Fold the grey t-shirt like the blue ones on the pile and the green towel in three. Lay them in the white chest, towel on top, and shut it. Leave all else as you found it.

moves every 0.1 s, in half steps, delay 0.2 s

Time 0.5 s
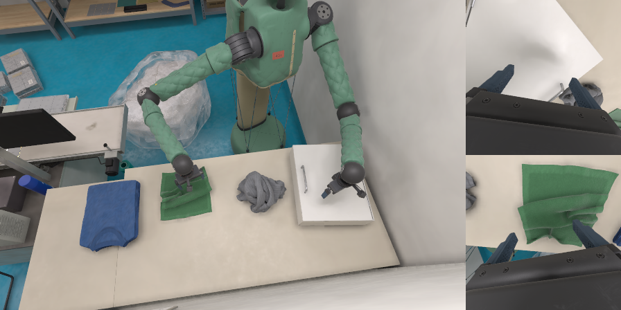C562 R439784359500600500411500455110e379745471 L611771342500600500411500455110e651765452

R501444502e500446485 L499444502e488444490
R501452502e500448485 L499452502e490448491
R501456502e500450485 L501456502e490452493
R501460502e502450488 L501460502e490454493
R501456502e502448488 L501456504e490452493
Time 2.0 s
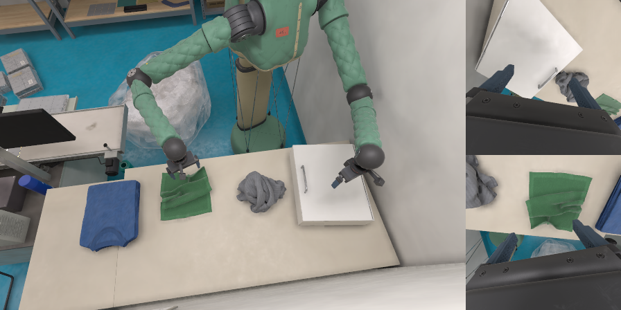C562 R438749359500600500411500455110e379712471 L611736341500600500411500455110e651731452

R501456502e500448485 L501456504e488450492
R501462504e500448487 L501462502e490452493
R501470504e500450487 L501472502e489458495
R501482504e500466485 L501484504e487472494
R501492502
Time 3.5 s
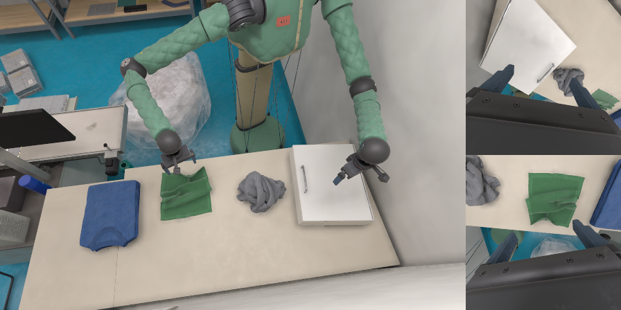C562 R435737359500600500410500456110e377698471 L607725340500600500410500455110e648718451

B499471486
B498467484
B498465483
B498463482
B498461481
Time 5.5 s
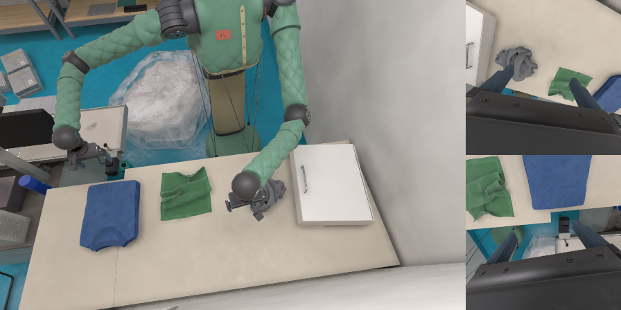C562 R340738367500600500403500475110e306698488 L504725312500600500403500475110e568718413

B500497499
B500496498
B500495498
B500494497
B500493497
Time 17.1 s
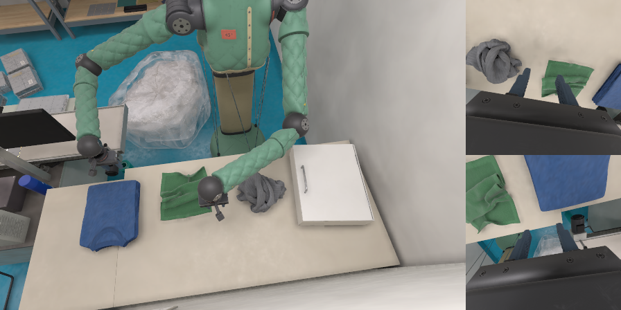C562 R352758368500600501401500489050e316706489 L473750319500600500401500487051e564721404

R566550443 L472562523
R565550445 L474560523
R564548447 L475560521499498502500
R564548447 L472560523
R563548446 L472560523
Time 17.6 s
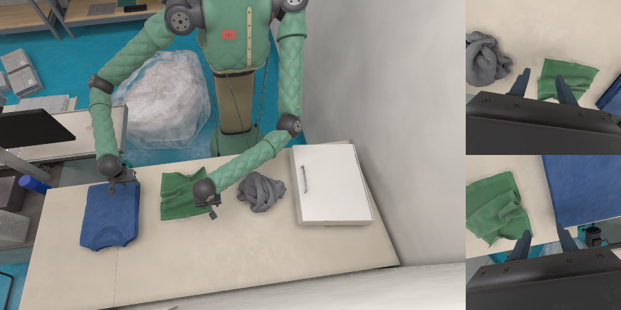C562 R369772352500600501401500490050e329723472 L465768324500600500401500487051e559730409

R563550446 L472562523
R560550447 L473562521498498499500e459508510
R562554448 L472564523
R556556454 L477564520
R546564466 L481572519
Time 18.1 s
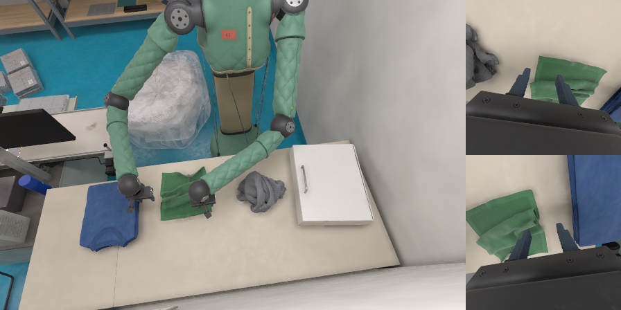C562 R386787336500600501401500489050e345737456 L457786330500600500401500485051e553736414

R537576476 L484580518
R527584485 L485586514
R521586494 L490586514
R515572498 L495572511e458500508
R513554500 L495554509e461496503
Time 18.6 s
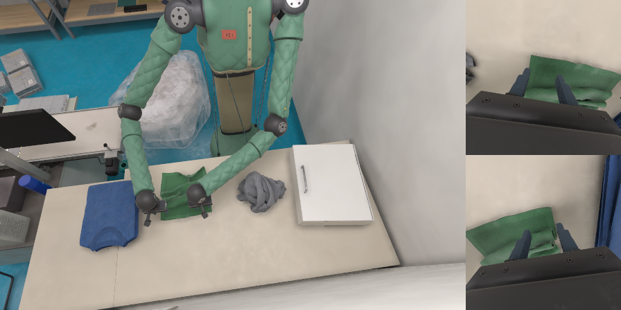C562 R398808327500600501401500489050e360746448 L451808334500600500401500485051e545742420

R506526500 L500526506
L503504505
R501494502
R501496502498500499500
hold
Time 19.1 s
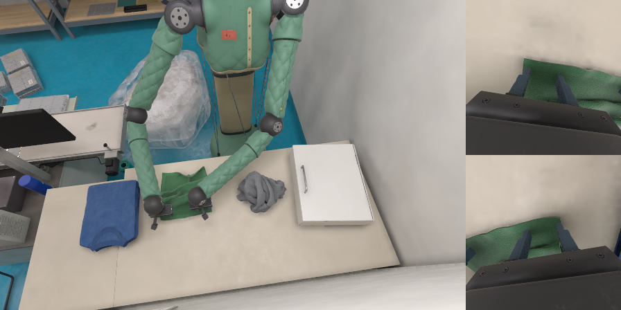C562 R400821326500600501401500489050e365750447 L450821335500600500401500485051e542745422

hold
hold
hold
R503494503
R505492504 L505492504
hold
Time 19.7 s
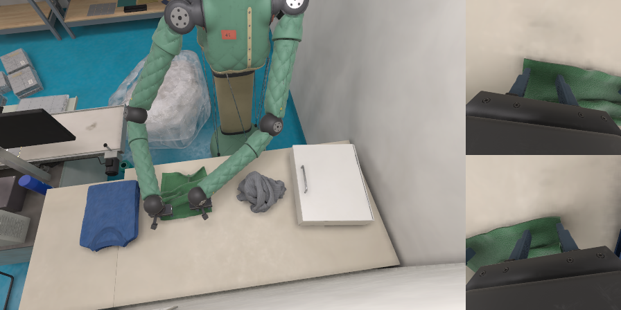C562 R400821326500600500401500489050e364750448 L450821335500600500401500485051e542745422

R501494502
hold
hold
R503508503 L500506500
R506516502 L500516500
R506512502 L501512502
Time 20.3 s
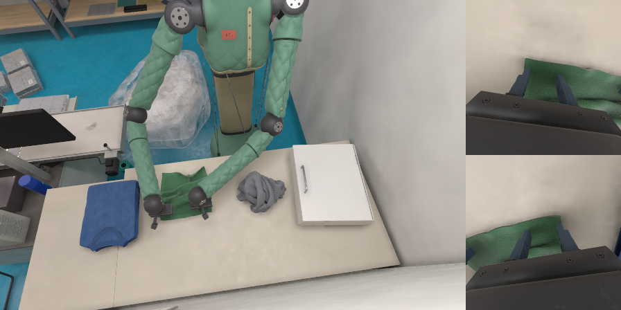C562 R400820326500600500401500489050e364750448 L450820335500600500401500485051e542745422

hold
hold
hold
R501498502 L501498502
R501500502 L501500502
R501502502 L501502502
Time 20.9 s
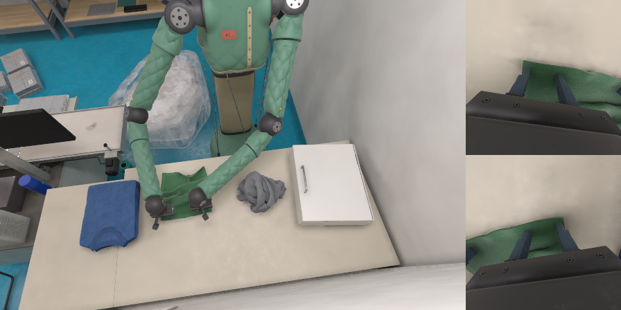C562 R401823326500600500401500489050e365751448 L450823335500600500401500485051e541745422

R501502502 L501502502
R501502502 L503502503
R501502502 L503502503
R501502502
hold
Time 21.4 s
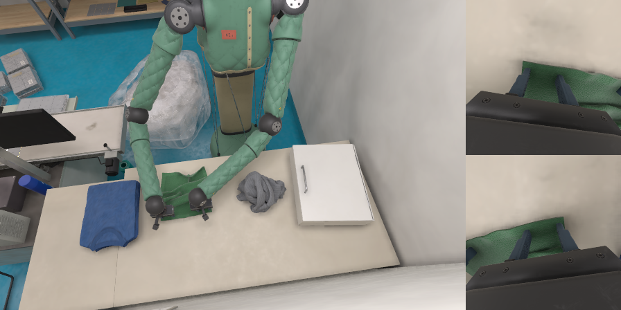C562 R401824326500600500401500489050e366751448 L450824335500600499401500485051e540745423

R501502502 L501502502
hold
hold
R501502502500500500492 L501502502500500500492
hold
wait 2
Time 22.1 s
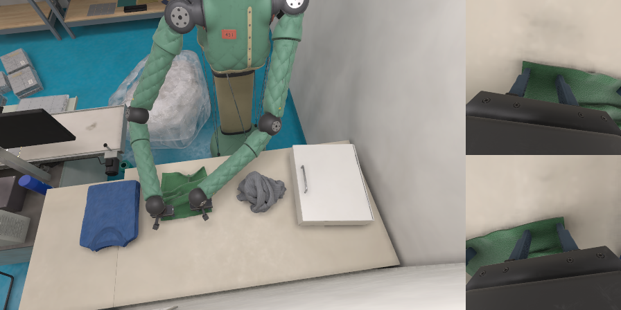C562 R401824326500600500401500489050e366751447 L450824335500600500401500485051e540745423

R501502502500500500493 L503500503500500500493
hold
L503502503
hold
R501502502500502500493 L503502503500500500493
hold
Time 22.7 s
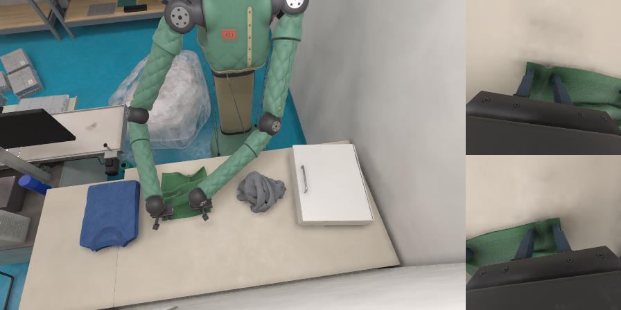C562 R401824326500600500401500489036e366751447 L450824335500600500401500485036e540745423

hold
hold
R499502504499500502492 L503502503500498500492
hold
R499502502500500500500
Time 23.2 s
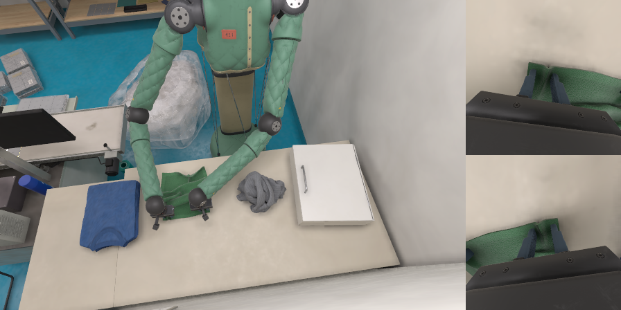C562 R401824326500600500401500490022e366751447 L450824335500600499401500485022e540745423

hold
R499502504500500500493 L503502503500500500493
hold
hold
hold
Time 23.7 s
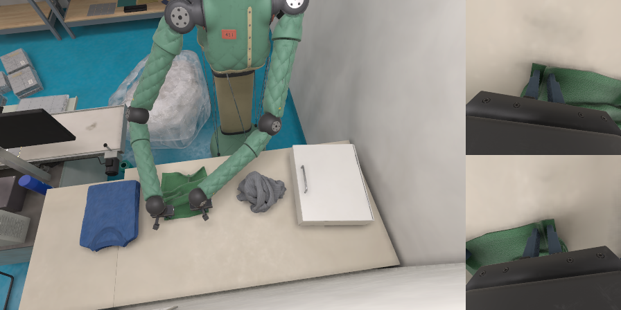C562 R401824326501600500401501490016e366752447 L450824335499600499401499484016e540745423

R499502504499500502493 L505502504501500498493
hold
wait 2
R495502503501500502495 L507502504500500500495
R495502503501500502495 L507504504501500498495
R493502502
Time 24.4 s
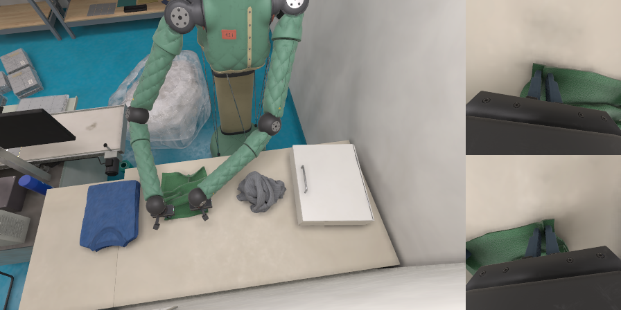C562 R402824326501600499401501489010e366752448 L450824335500600499401500484011e539745423

R493502502499502502500 L510504503501500498500
hold
R493502502499500502490
hold
hold
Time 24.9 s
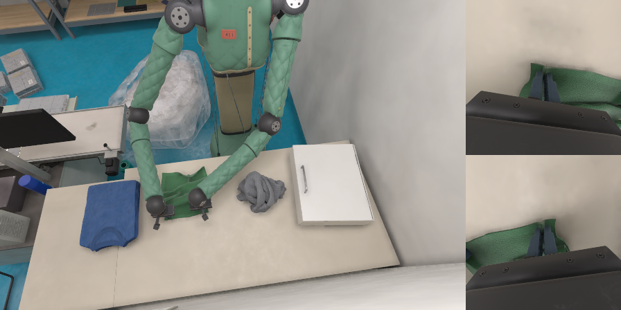C562 R402824326501600500401501490006e367752447 L449824335499600499401499485006e539745423

hold
hold
hold
hold
hold
hold
hold
hold
hold
hold
hold
R493500502
L511506504
R491502501
L510504503
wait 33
R496480507499498504500 L507482504
R498454512499496504500 L505456506501498496500
R502424515496496505500 L503426509497498495490
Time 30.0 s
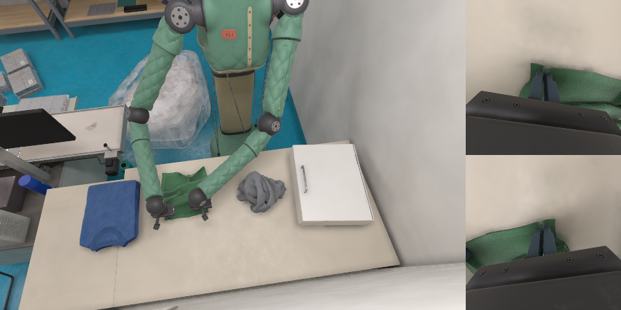C562 R402824326501600500401501489004e367752447 L449824335499600499401499485006e539745423

R507406519491496503500 L506408514493500496500
R510398522485498500500 L510400516487502496500e530486484
R514396523482500499500 L512398516480502496500e532484483
R513396521480500498500 L514398517480502496500e532484483
R511402520480502498500 L512402516480502496500e526484483
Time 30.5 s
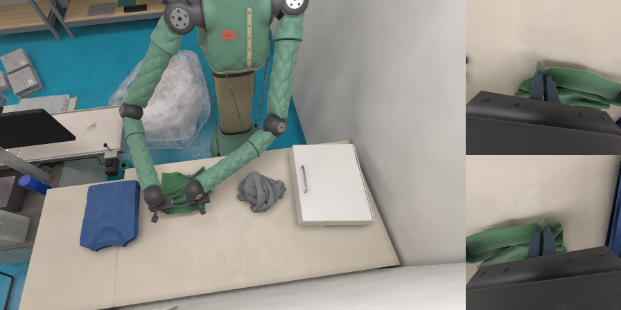C562 R404805330500600493401499486004e358748452 L449805337501600494401500485005e548744421

R511400518478502497500 L510398516480502498500e524482482
R513400521480502498500 L512402516480502496500e522478484
R513396521480502498500 L511400518480502496500e519476481
R513398521478500497500 L511400518480502498500e517474480
R514400521478500497500 L511398518478502497500e515472479
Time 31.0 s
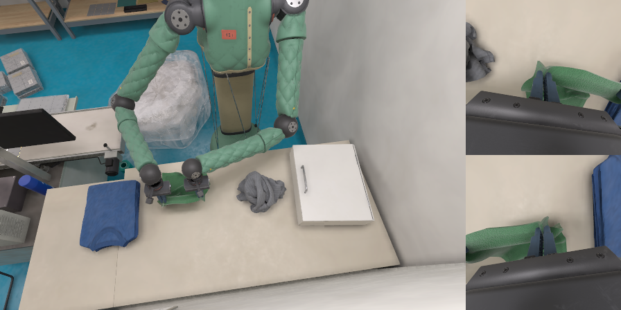C562 R407778335501596474401498488004e347742461 L452778341504597474401501487005e559741417

R514398521480502496500 L511398518478502497500e511470478
R514398521480502496500 L512398516480502498500e510466476
R513402519480502498500 L512402516480502496500e508464475
R519402519478502497500 L516400517478502495500e510462476
R526404516478500497500 L523404515480502498500e515464477
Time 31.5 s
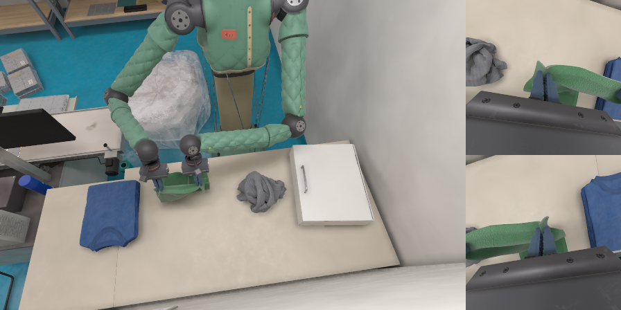C562 R410751340504589455401498489004e340736466 L455751345506589455401500488005e566734412

R538406514480500498500 L536406511480500498500e525464479
R549412511482500499500 L550412509482500499500e535466481
R561416506482500499500 L556416507482500499500e543464484
R568420504482500499500 L563420505482500499500
R568422504480500498500 L566420503482500499500
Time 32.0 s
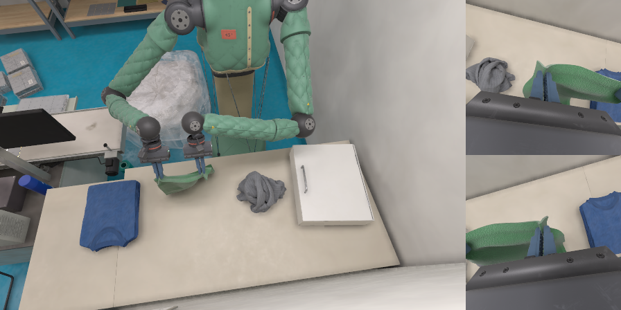C562 R418725344505579438401498490004e340734463 L462725348507579439401501489005e575724407

R567420506480500498500 L567418506482500497500
R567420506482500499500 L565418507480500496500e553460491
R569418507482500499500 L565416505480500498500e557456492
R567420506480500498500 L565418505482500499500e556456494
R567420506480500496500 L565420505482500499500
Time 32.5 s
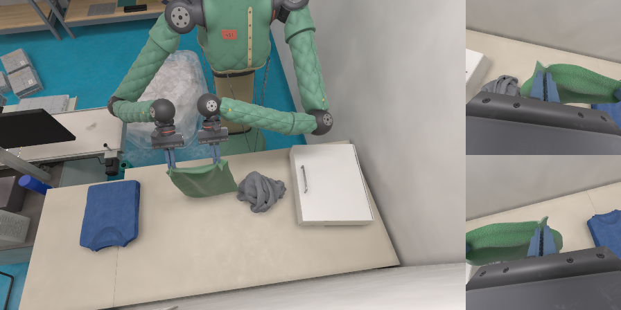C562 R436704345506566425400498491004e350737449 L480704349509566426401501489005e590715404

R567420506482498497500 L563418505482500499500
R569418507482498499500 L567416506480500498500
R570424505482500499500 L567424508482500499500e560460508
R574428506482500499500 L571426507482500499500e569460513
R579442509485500500500 L577440509486500498500e571474522
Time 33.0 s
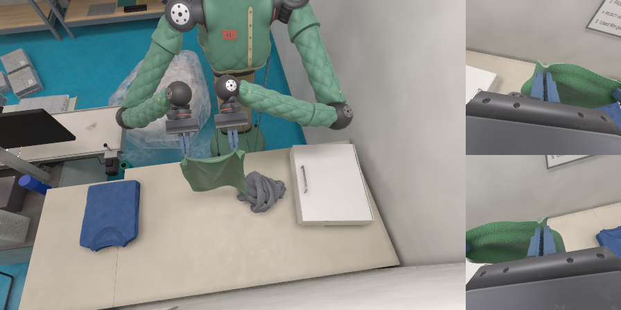C562 R455683346508552415401499490004e365736430 L497682350510552415401501489005e606704404

R586458512490500499500 L584458511492500500500e578486532
R593474510 L591472511
R599486511 L597482511498500499500
R601492512 L601492512e593500560
R601494512e586496457 L600492514e593498566
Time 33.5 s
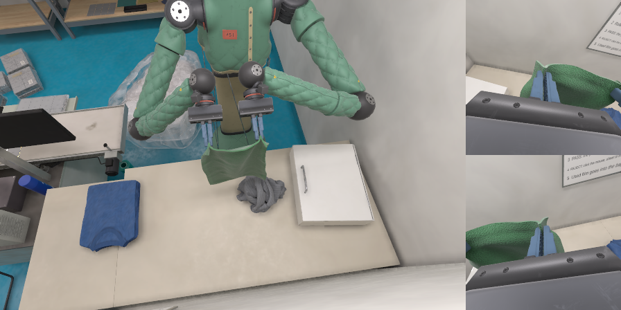C562 R477670347508542410400499491004e386734412 L519668352510543410401501489005e627696412

R599496511e585494463 L598492513e587500571
R596494513e587494468 L596492513e586500574
R596494513e588494471 L595492512e585496578
R595494512e585492474 L593492512e580492581
R577494509 L576492511
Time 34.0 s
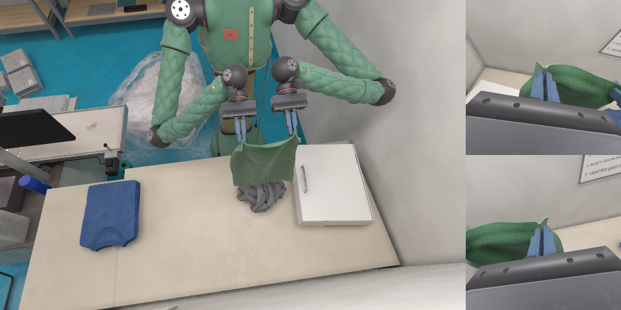C562 R505669350508542410400498491004e411732401 L547666355510542410401501489005e652695430

R479498502 L499498498500500500500 B500500501
hold
hold
L499502496
L502502494
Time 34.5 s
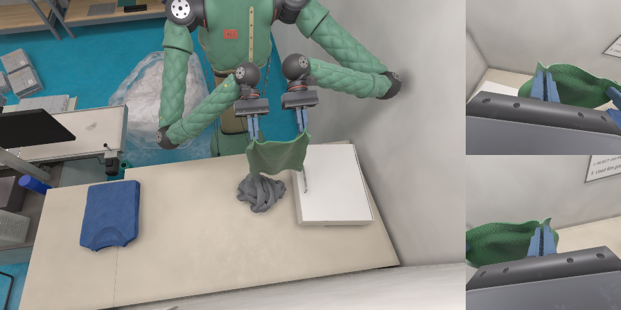C562 R512668351508542410400499490004e418732399 L553665357510542410401501490005e657694436

hold
hold
Le496516501
Le482542499
Le467570498
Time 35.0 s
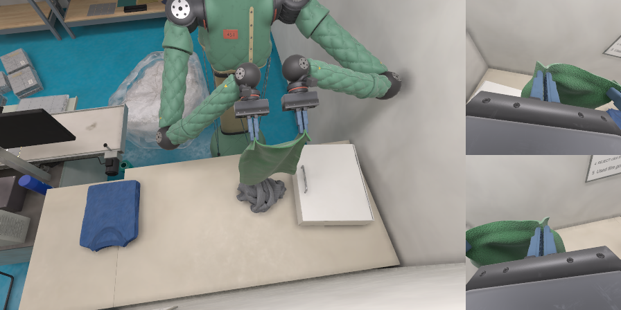C562 R512669351508542410400498491004e418732399 L553666356510543410401501490005e657694435

Le457578497
L493496502498500499500e456576499
L495496503e452576500
Le448576501
Le446570500
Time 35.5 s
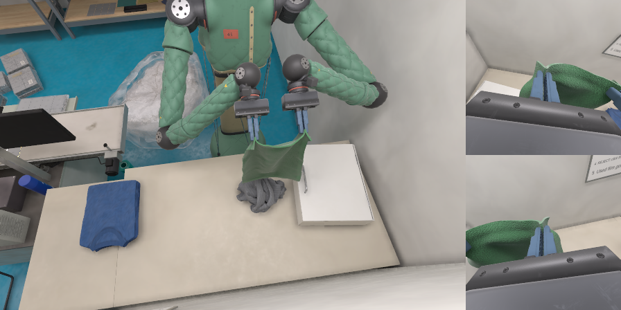C562 R512669351508542410400498491004e418732399 L553666356509543410400501490005e648710434

Le441572501
Le437570502
Le434568503
Le432562504
Le429560506
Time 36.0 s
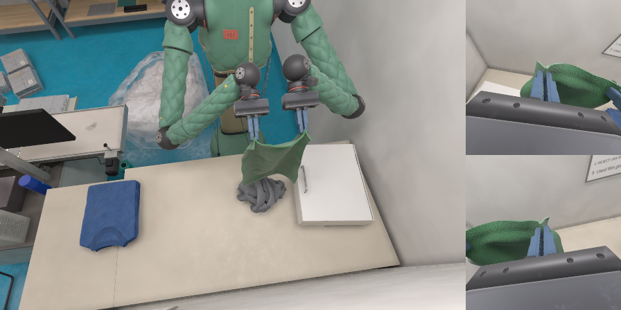C562 R512669351508542410400498491004e418732398 L553666356509543410400501490005e633729434

Le425558506
Le420556507
Le427548507
hold
hold
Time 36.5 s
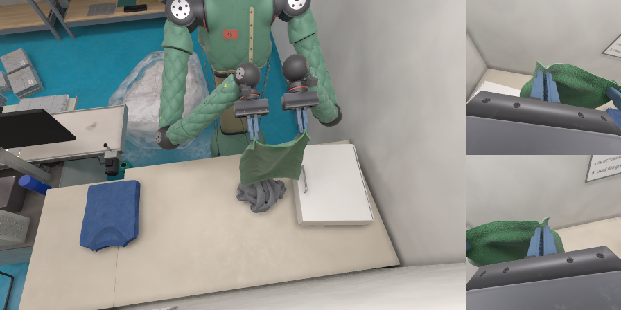C562 R512669351508542410400498491004e418732399 L553666356509543410400501490005e612745434

hold
hold
hold
hold
B499499502
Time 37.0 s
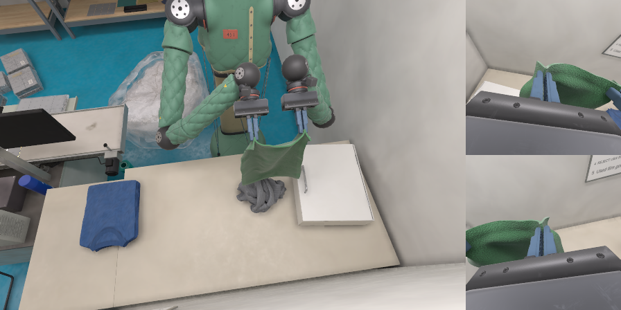C562 R512669351508542410400498491004e418732399 L553666356509542410401501490005e608748435

B499498504
B499498503
hold
B500499502
B499498503
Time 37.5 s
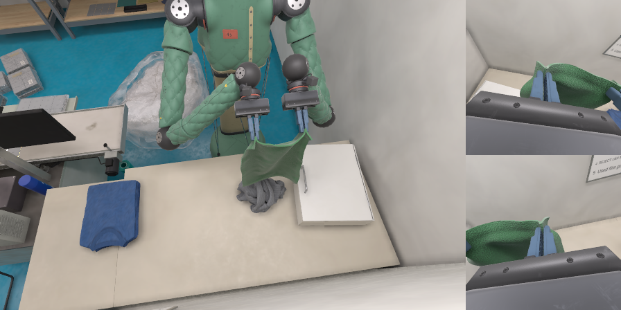C562 R513669352509542410401498490004e418732398 L553666357510542410401501489005e608748436

B499496505
B499496506
B498495507
B497494508
B497494509
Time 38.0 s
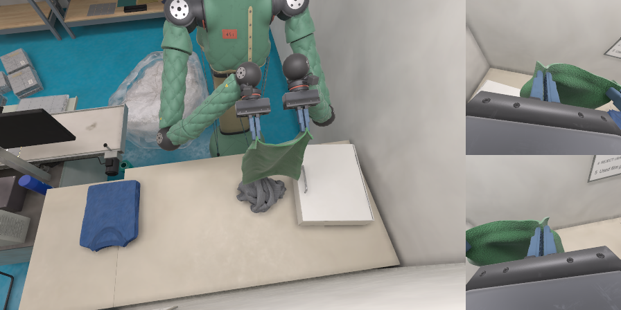C562 R514669352510542410401498488004e419732397 L555666358511542410401501488005e608748438

B498493510
B497492511
B497492513
B497491513
B496491513
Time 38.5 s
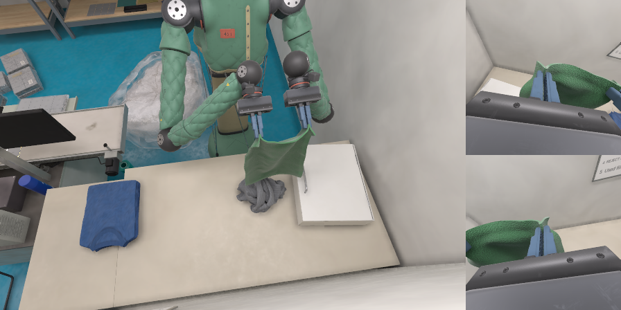C562 R517669354513542410401498485004e420732396 L557666361514542411401501484005e607748443

B496491514
B496490514
B496490514
B496490514
B497490514
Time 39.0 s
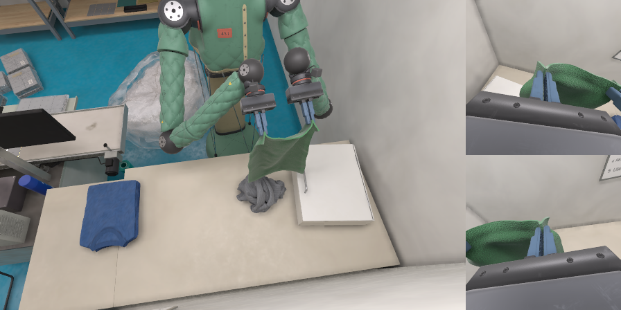C562 R521669356518542411402498480004e422732393 L561666366519542411402501479005e607748450

B497490514
L499498502 B496491514
B496491513
B497492512
B497492512
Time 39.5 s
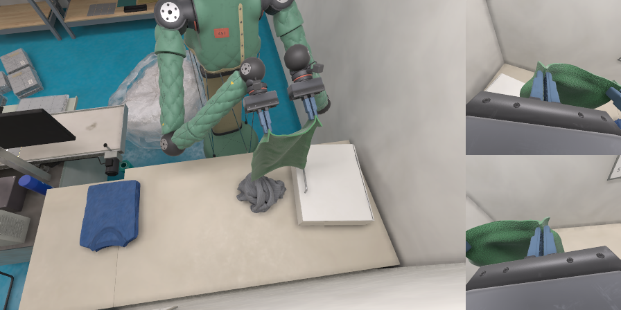C562 R525669359522542412403499475004e424732390 L564666370524542413403501474005e606748457

B497492511
B497493510
B498494509
B498495507
B498496506
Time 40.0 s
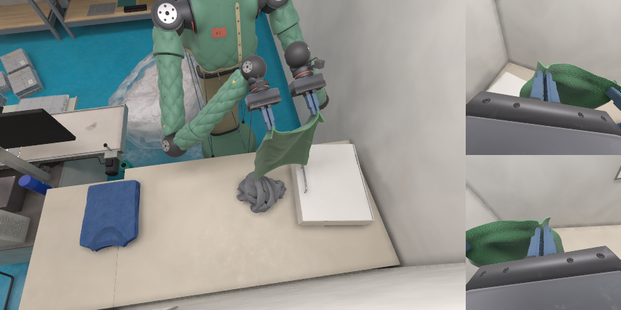C562 R528669361526542413404499470004e426732388 L567666375528542414405501470005e604748463

B499497505
B499497504
hold
hold
B500500501
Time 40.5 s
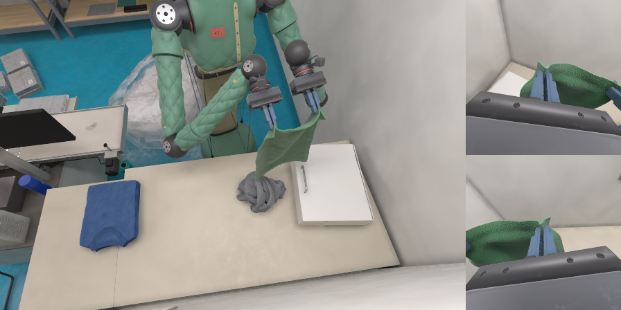C562 R529669363528542414405499468004e427732387 L568666377529542414405501468005e604748466

hold
B500499501
B500499502
B499499502
L497496503 B499498502
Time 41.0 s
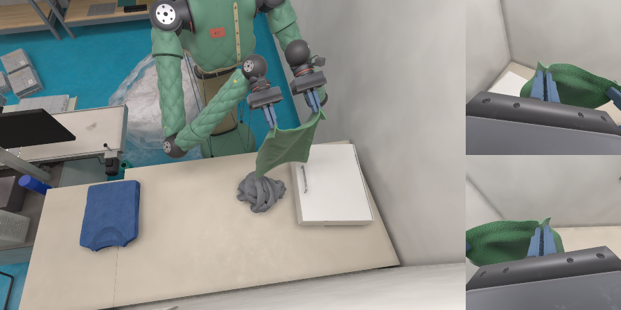C562 R530669363528542414405499468004e427732387 L568666377530542414405501468005e603748466

B499497503
B499497504
B499497504
B499497504
B499497505
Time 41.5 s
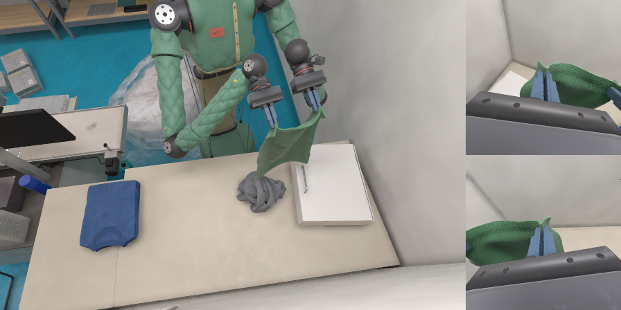C562 R530669363529542414406499467004e428732387 L569666378531542415406501467005e603748468

B499497505
B498497505
B498496506
B498495506
B498495507
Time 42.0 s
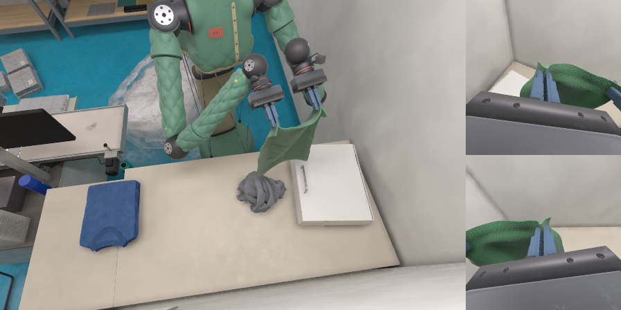C562 R532669364531542415406499465004e429732386 L570666380532542415406501465005e602748470

B498496507
B499496507
B499495506
B498495507
B498495507
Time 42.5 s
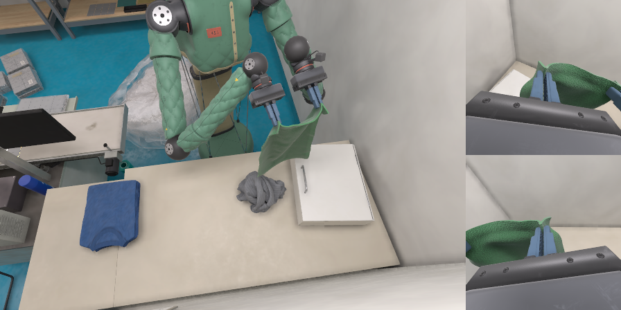C562 R533669366533542416407499463004e430732385 L571666383535542416407501462005e601748474

B498495507
B498495507
B498495508
B498495508
B498495507
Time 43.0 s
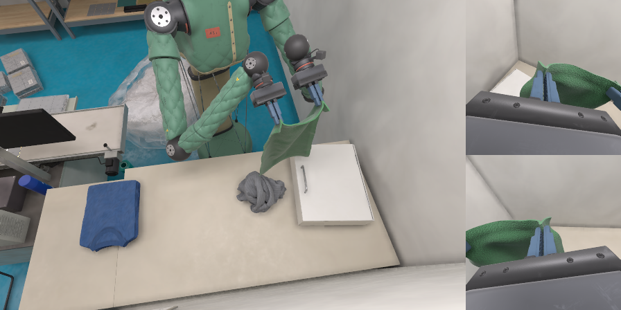C562 R535669368535542417408499460004e431732384 L572666385537542417408501460005e600748477

B498495507
B498495507
B498495507
B498496507
B498496506
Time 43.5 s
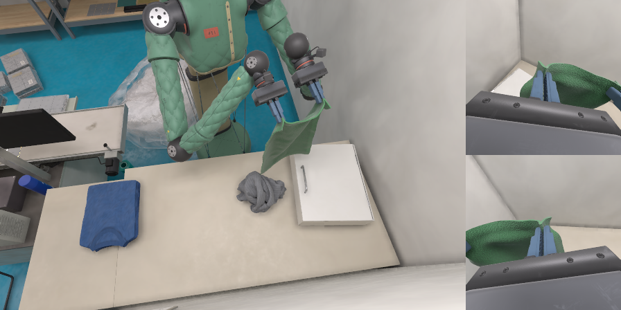C562 R537669369538542418409499458004e432732383 L574666388539542418410501457004e599748481

B498496506
B499496506
B499496506
B499496505
B498497505
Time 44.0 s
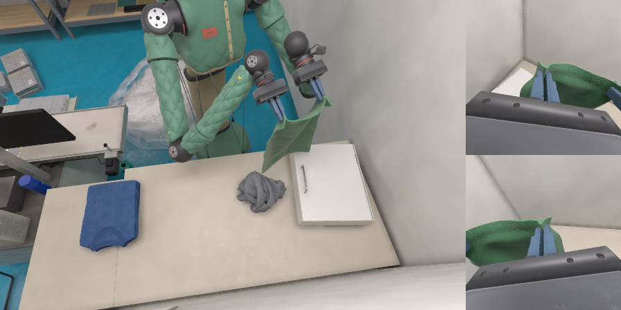C562 R538669371540542419410499456004e434732382 L575666391541542419411501455004e598748484

B498497504
B499497504
B499498504
B499498503
B500498502
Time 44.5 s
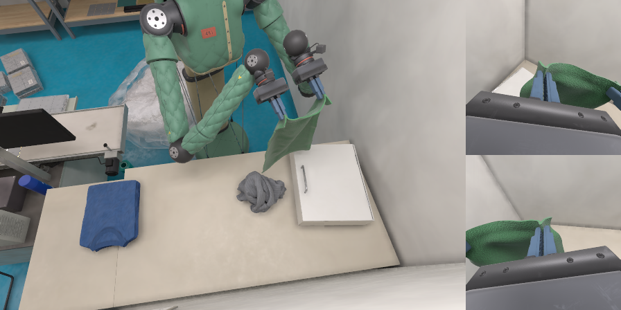C562 R539668373541542419411499454004e434732381 L575666393542542420411501454004e597748486

B500498502
B499499502
hold
B500499501
B500498502
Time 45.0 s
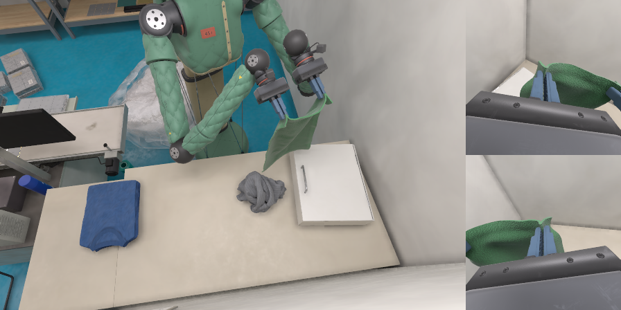C562 R540669373542542420412499453004e435732381 L576666393543542420412501453004e596748487

B497492512
B493481528
B489469544
B487464552
B487464551
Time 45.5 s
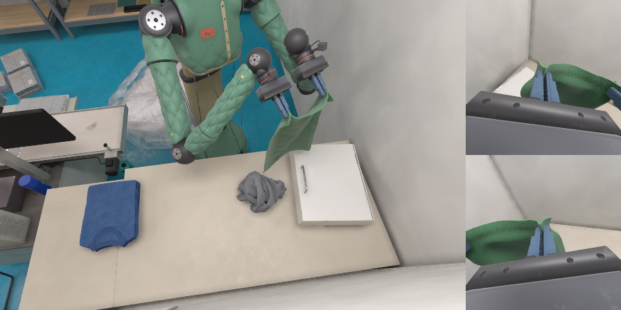C562 R544669376545543422414498449004e437732379 L579667398547542422414501449004e594748493

B490472540
B494484523
hold
hold
hold
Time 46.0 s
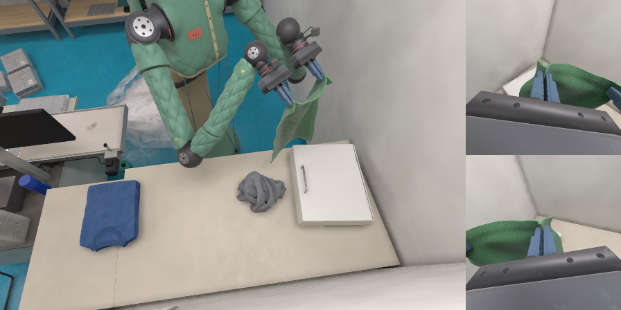C562 R548668388557542430423499437004e446732374 L579665414558542430423502436004e582748511

hold
hold
hold
hold
hold
